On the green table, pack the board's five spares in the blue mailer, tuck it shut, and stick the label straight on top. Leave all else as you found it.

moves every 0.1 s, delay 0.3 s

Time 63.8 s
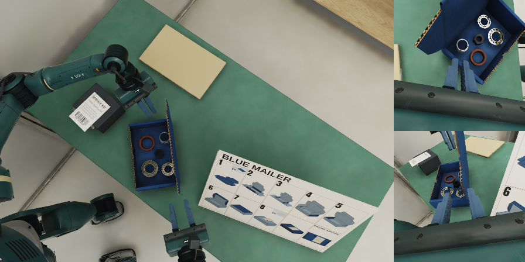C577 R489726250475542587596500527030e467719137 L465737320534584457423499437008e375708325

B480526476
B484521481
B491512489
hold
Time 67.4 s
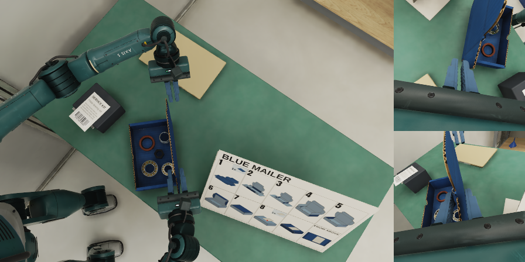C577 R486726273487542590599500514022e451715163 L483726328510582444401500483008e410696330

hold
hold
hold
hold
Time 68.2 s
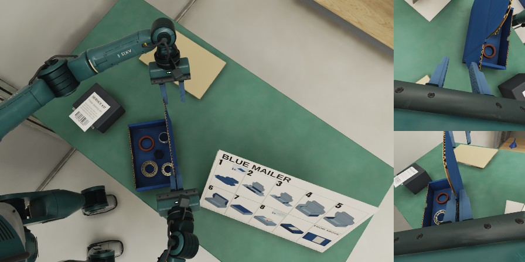C577 R486726274487542590599500514003e451715164 L484726327510582444402500483040e409695330

L486500497e483503510
L486500496e483500511
L487500493
L489500490
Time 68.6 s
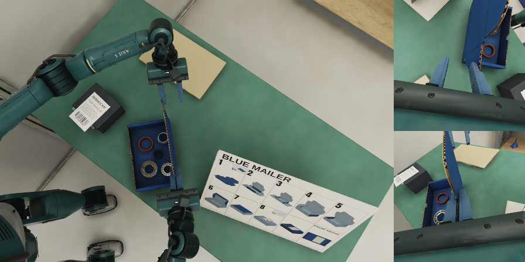C577 R485726274485542590599500516002e451715164 L481726327510582444402501483039e407697332

L493500488499500501500
L496500485
L500500483
L503500483500501500497
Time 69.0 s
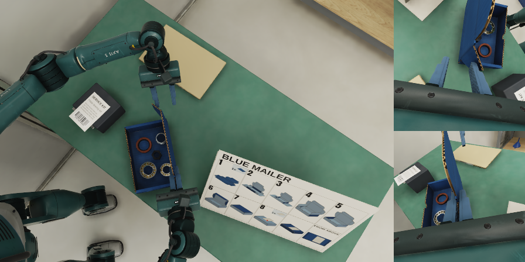C577 R485726274484542589598501517003e451715164 L477726324511582444402501482039e400698335

R503500501500503499500 L505500483
L506500482499500500494
L507500483
L508500485500500500491
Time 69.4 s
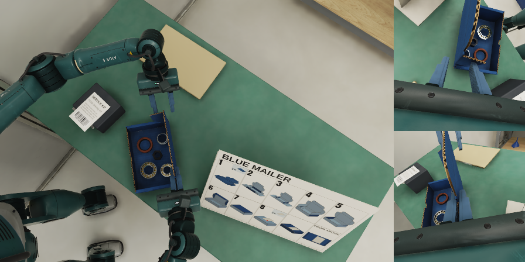C577 R486726274486542590599501516003e451715164 L476726318510582444402500482036e399699335

L507499487500500500500
L506499489499500500492
L504500493
L502500496
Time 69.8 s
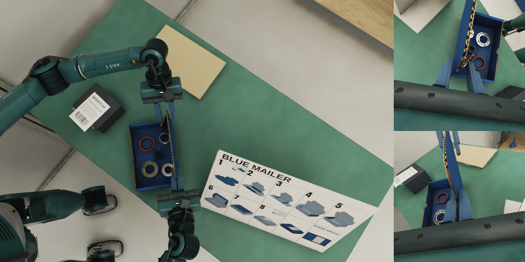C577 R486726274487542590599500514002e451715164 L479726312510582444402500483022e401700333

hold
L500500499
L500500499500500500486
hold
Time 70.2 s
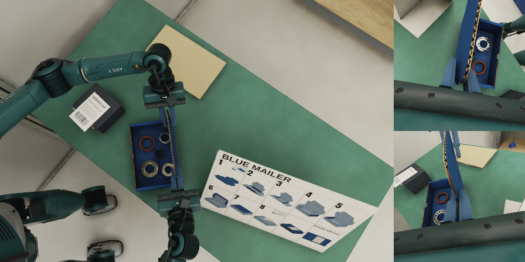C577 R486726274487542590599500514002e451715164 L480726309510582443401500483014e403701332

L501500500
hold
hold
hold
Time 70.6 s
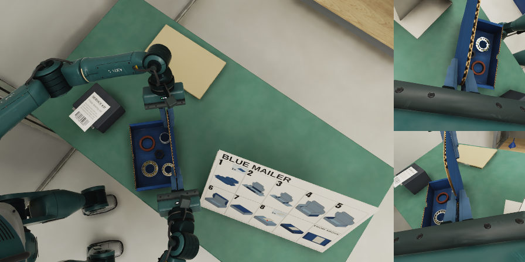C577 R486726274487542590599500514002e451715164 L480726309509582443401500483008e403701332

R498500501500500500514
R498500501500500500510
R500501500
hold
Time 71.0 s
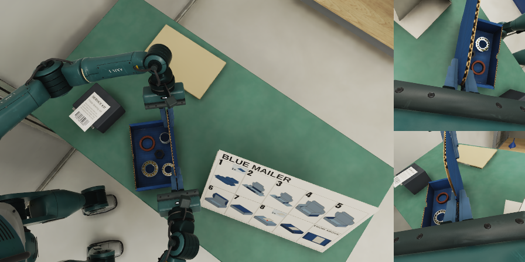C577 R486726274487542590599500514003e451715164 L480726309509582443401500484008e403700332

R501500494
R502500483
R504500472
R506500464
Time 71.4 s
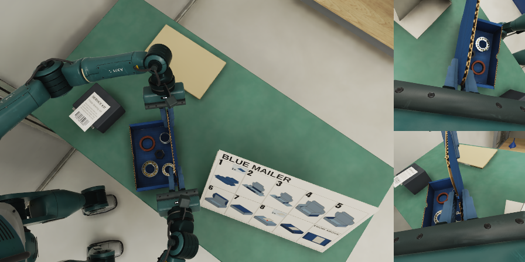C577 R486726274487542590599500514012e451715164 L480726309509582443401499484008e403700332

R508500461500500500497
R509500462500499500506
R512500475
R515501496
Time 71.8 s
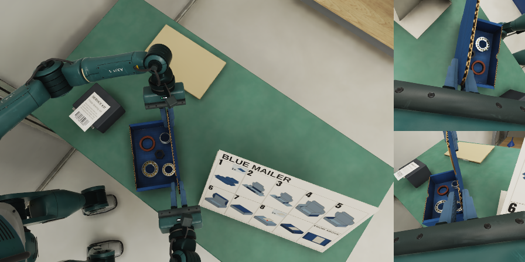C577 R488726261488542590599500514012e450716155 L480726309509582443401499484008e403700332

R513500512
R505500517
R500500513499501500532
R499500506
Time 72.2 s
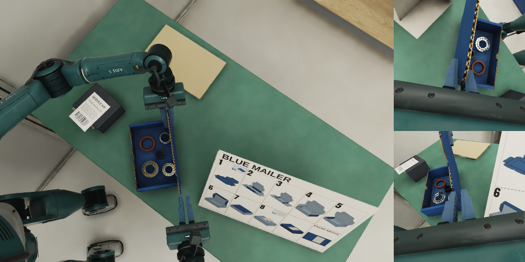C577 R493726254487542590599500514008e450715149 L480726309509582443401499484007e403701332

R500500502500500500500
hold
hold
R498500500 L501500501500498500500
